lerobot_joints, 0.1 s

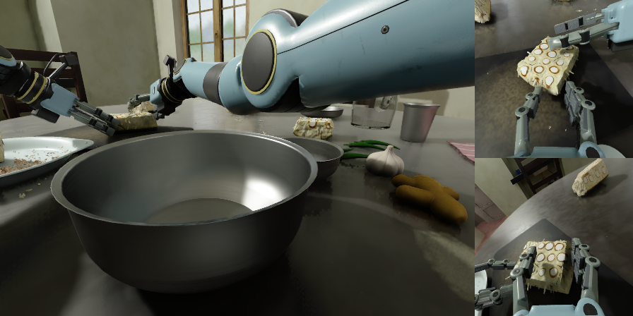R joints 84 -12 21 37 -34 157, 893 8 70, 77 52 -37, 41 -85 -34, 62. L joints 77 0 40 42 -72 126, 825 98 40, 49 -63 -61, -79 -61 0, 42. Torso joints 205. Camera 175 -30 156, 89 -31 -33, -33 -95 0
{"right_j1.pos": 83.8, "right_j2.pos": -11.6, "right_j3.pos": 21.5, "right_j4.pos": 37.3, "right_j5.pos": -33.9, "right_j6.pos": 156.9, "right_grip.pos": 60, "left_j1.pos": 77.3, "left_j2.pos": 0.1, "left_j3.pos": 39.8, "left_j4.pos": 41.5, "left_j5.pos": -71.6, "left_j6.pos": 126.2, "left_grip.pos": 40, "t1.pos": 205.0}

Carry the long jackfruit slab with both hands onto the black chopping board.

{"right_j1.pos": 84.1, "right_j2.pos": -10.7, "right_j3.pos": 22.2, "right_j4.pos": 38.1, "right_j5.pos": -35.2, "right_j6.pos": 156.8, "right_grip.pos": 60, "left_j1.pos": 76.7, "left_j2.pos": 0.9, "left_j3.pos": 42.0, "left_j4.pos": 42.0, "left_j5.pos": -73.2, "left_j6.pos": 126.6, "left_grip.pos": 47, "t1.pos": 205.1}
